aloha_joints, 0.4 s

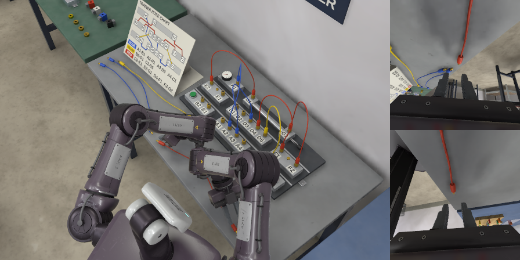R joints 126 -13 -136 96 -73 59 120, 353 -91 69, -40 -49 -77, 77 -64 1, 26. L joints 116 6 -145 82 -81 9 54, 566 287 68, 12 68 -73, -99 15 -3, 26. Torso joints 640. Base. Camera -191 -251 1333, 52 28 -80, 43 -90 -4
[2.033, 0.105, -2.526, 1.425, -1.417, 0.162, 0.946, 0.24, 2.199, -0.220, -2.369, 1.679, -1.268, 1.025, 2.103, 0.24, 0.640, 0.000, 0.000, 0.000]

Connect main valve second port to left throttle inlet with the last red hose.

[2.024, 0.121, -2.549, 1.465, -1.407, 0.119, 0.946, 0.24, 2.164, -0.269, -2.401, 1.643, -1.275, 1.048, 2.067, 0.24, 0.640, 0.000, 0.000, 0.000]
